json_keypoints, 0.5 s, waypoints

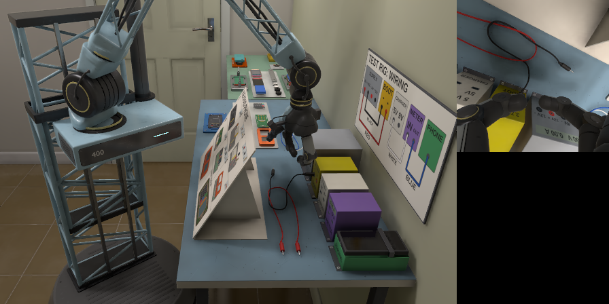R 493 436 99, -2 7 -100, -96 26 4, 17, tips 0 -21 158, 30 124 157, 0 19 160, -30 125 157. Base. Camera 1170 -339 683, -70 53 -49, 60 80 1
{"arm": {"points": [495.5, 427.1, 218.8, 511.1, 430.9, 98.4, 475.1, 440.7, 99.8], "thumb": [0.0, -21.3, 157.8], "index": [30.3, 124.4, 156.8], "middle": [0.0, 19.3, 160.3], "ring": [-30.3, 124.6, 156.7]}, "base": [0.0, 0.0, 0.000]}

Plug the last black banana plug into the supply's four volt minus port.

{"arm": {"points": [469.8, 452.7, 247.6, 473.2, 455.3, 126.1, 437.3, 441.0, 131.1], "thumb": [0.0, -22.4, 158.1], "index": [30.3, 124.5, 156.6], "middle": [0.0, 19.9, 160.2], "ring": [-30.3, 124.7, 156.4]}, "base": [0.1, 0.0, 0.000]}
